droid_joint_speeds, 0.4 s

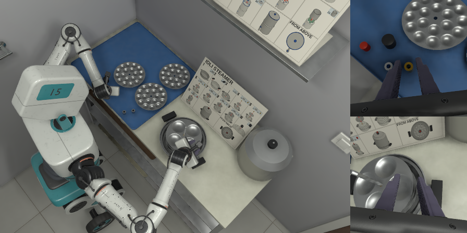R joints 126 78 -117 112 -89 56 46, 537 -333 985, 59 24 -77, -6 -94 -34, 38. L joints 119 28 -123 134 -100 91 154, 384 230 882, 35 46 -82, 80 -60 0, 32. Torso joints 290. Base. Camera 55 -707 2394, 31 35 -88, 82 -57 6

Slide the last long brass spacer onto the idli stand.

[0.00, 0.00, 0.00, 0.00, 0.00, 0.00, 0.00, 0.70, -0.06, -0.01, -0.04, -0.01, -0.07, -0.02, 0.04, 0.75, 0.000, 0.000, 0.000, 0.000]
